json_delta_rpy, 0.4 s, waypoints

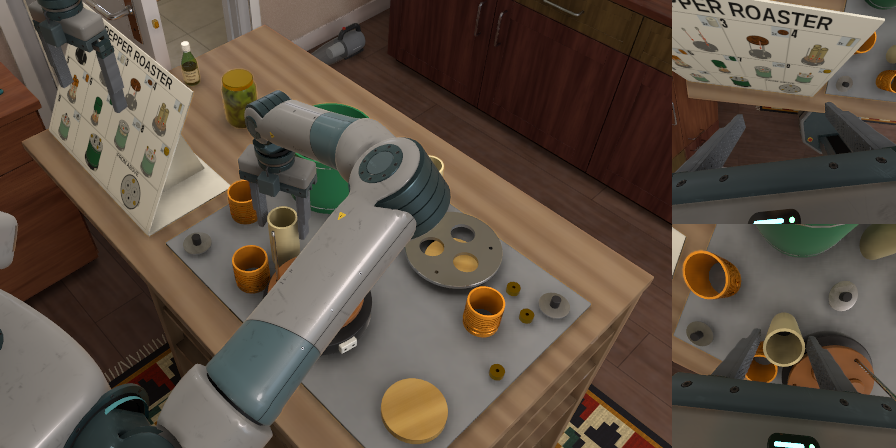R 595 -16 105, 0 0 -100, 17 -99 0, 73. L 542 360 298, 0 0 -100, 0 -100 0, 128. Base. Camera -57 -558 1056, 56 36 -75, 54 -84 -1

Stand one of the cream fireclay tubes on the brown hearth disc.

{"right": {"position": {"x": 0.6, "y": 0.3, "z": 5.1}, "grip": 0.39}, "left": {"position": {"x": 0.3, "y": 0.0, "z": -0.1}}}
